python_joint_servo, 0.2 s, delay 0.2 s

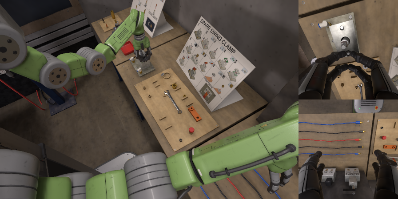R joints 14 10 71 34 117 151 13, 561 -319 270, 0 0 -100, 0 100 0, 126, tips 18 -74 147, 18 74 147, -18 74 147, -18 -74 147. L joints 26 19 29 50 138 121 -83, 543 423 99, 0 0 -100, 97 -26 0, 8, tips 19 12 146, 18 -12 146, -18 -6 144, -18 6 144. Torso joints 813. Base. Camera 299 -316 817, 15 53 -83, 88 -46 -14
right.servo_j([0.251, 0.168, 1.238, 0.585, 2.045, 2.639, 0.224])
right.gripper.move(0.126)
right.move_thumb(0.018, -0.074, 0.147)
right.move_index(0.018, 0.074, 0.147)
right.move_middle(-0.018, 0.074, 0.147)
right.move_ring(-0.018, -0.074, 0.147)
left.servo_j([0.456, 0.340, 0.500, 0.872, 2.416, 2.120, -1.444])
left.gripper.move(0.008)
left.move_thumb(0.019, 0.012, 0.146)
left.move_index(0.018, -0.012, 0.146)
left.move_middle(-0.018, -0.006, 0.144)
left.move_ring(-0.018, 0.006, 0.144)
torso.move(0.813)
base.move(0.000, 0.000, 0.000)

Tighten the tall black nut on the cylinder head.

right.servo_j([0.250, 0.170, 1.234, 0.586, 2.046, 2.637, 0.226])
left.servo_j([0.475, 0.288, 0.593, 0.822, 2.426, 2.104, -2.140])
left.gripper.move(0.007)
left.move_thumb(0.019, 0.013, 0.146)
left.move_index(0.018, -0.013, 0.145)
left.move_middle(-0.018, -0.007, 0.144)
left.move_ring(-0.018, 0.007, 0.144)
